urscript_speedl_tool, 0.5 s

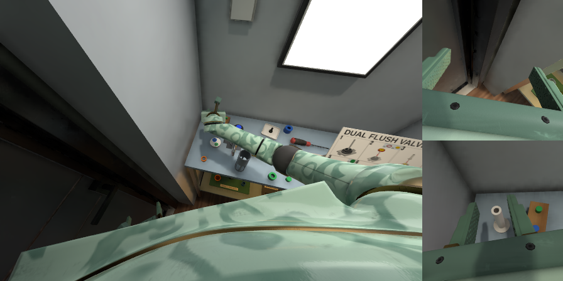R 12 543 533, 2 50 86, 100 0 -2, 40. L -275 648 62, -36 61 70, 89 0 45, 110. Base. Camera 671, 0 84 54, 100 0 0

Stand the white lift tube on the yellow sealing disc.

speedl(in_tool([-0.018, -0.001, 0.025, 0.04, 0.01, -0.02]), a=5) # right
rq_move(162) # right
speedl(in_tool([0.000, 0.000, 0.000, 0.00, 0.00, 0.00]), a=5) # left
rq_move(0) # left
set_base([0.000, 0.000, 0.000])
